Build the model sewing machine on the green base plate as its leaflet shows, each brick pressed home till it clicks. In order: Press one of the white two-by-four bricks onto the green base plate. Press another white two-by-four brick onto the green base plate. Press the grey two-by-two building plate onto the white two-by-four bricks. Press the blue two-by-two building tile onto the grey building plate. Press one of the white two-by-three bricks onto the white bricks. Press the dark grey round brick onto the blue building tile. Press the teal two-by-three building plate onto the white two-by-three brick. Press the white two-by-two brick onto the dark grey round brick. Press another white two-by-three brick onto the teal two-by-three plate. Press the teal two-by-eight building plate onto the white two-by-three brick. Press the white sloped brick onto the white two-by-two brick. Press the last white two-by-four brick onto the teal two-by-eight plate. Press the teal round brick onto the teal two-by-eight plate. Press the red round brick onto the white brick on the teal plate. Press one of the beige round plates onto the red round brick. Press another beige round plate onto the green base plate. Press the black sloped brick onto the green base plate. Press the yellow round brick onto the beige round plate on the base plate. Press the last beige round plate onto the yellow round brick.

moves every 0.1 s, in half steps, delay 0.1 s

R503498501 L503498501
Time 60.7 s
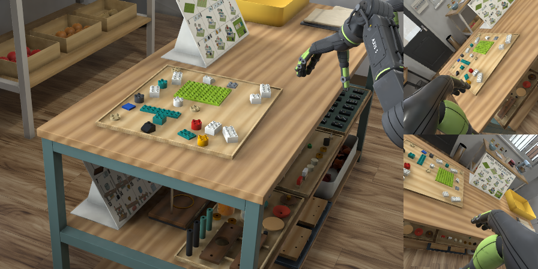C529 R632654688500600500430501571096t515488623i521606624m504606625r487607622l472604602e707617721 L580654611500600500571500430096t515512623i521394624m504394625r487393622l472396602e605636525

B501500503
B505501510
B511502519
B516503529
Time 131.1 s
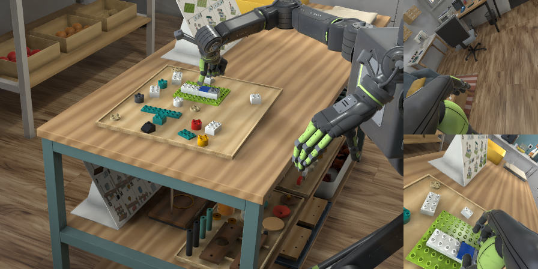C529 R508711728487599505537500593026t517518607i516575607m506543574r490540566l479539560e571654738 L565654515500600500598500520096t515512623i521394624m504394625r487393622l472396602e651636488

R489478489
R499482498
hold
hold
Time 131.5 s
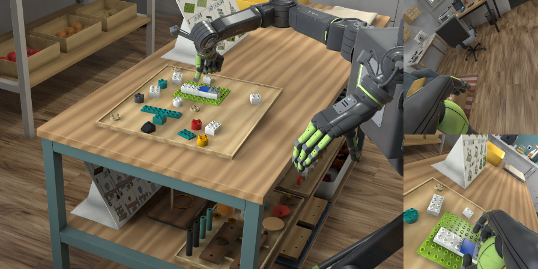C529 R506707725487599505537500593026t517519606i516575607m506543574r490540566l479539560e567652736 L565654515500600500598500520096t515512623i521394624m504394625r487393622l472396602e651636488

hold
R514514514
R528528528
R533532534
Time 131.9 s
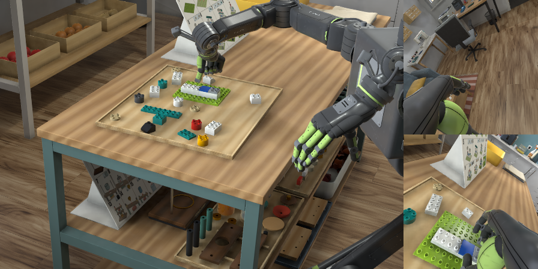C529 R508710727487599505537500593026t517519606i516575607m506543574r490540566l479539560e569653737 L565654515500600500598500520096t515512623i521394624m504394625r487393622l472396602e651636488

R529530531
R517526517
R508522503
R502524499
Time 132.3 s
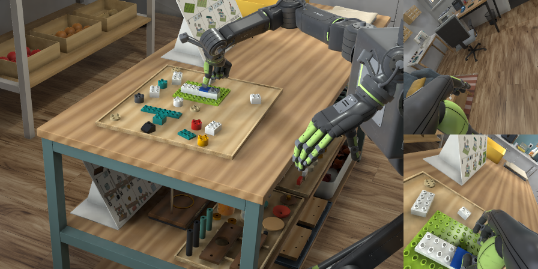C529 R513716733487599505537500593026t516519606i516575607m506543574r490540566l479539560e575654740 L565654516500600500598500520096t515512623i521394624m504394625r487393622l472396602e651636488

R499528498
R502524499
R501526502
R500526504
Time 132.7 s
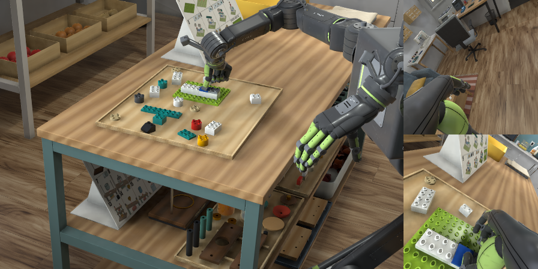C529 R513718732485599504538501593023t517521605i516575607m506543574r490540566l479539560e575655740 L566654515500600500598500520096t515512623i521394624m504394625r487393622l472396602e651636488

R500522504t499497502
R500500504
R496478501t499496502
R477466485t498497502
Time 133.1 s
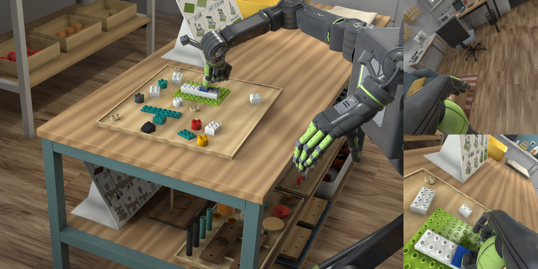C529 R512717733487599504538501593026t517518607i516575607m506543574r490540566l479539560e575655741 L565654516500600500598500520096t515512623i521394624m504394625r487393622l472396602e651636488

R462466470t499500500
R453470462t500501499
R455472466t501502499
R473476480
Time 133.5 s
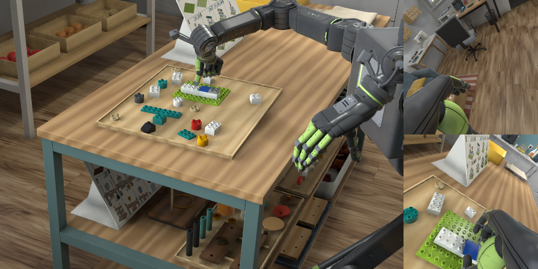C529 R504711726487599505537500593026t516518607i516575607m506543574r490540566l479539560e568654736 L565654515500600500598500520096t515512623i521394624m504394625r487393622l472396602e651636488

R493480494
R501486502
hold
hold
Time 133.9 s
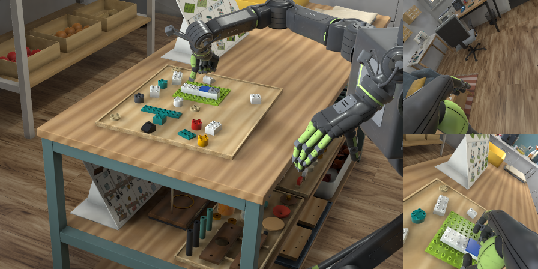C529 R502707725487599505537500593025t516519607i516575607m506543574r490540566l479539560e565653734 L565654515500600500598500520096t515512623i521394624m504394625r487393622l472396602e651636488

R502500499
Ri500500501
Rt500498503i500503506m500500504
Rt501491512i501513515m499502520
Rt502480517i503523516m498523542
Rt498473513i505524510m500555545
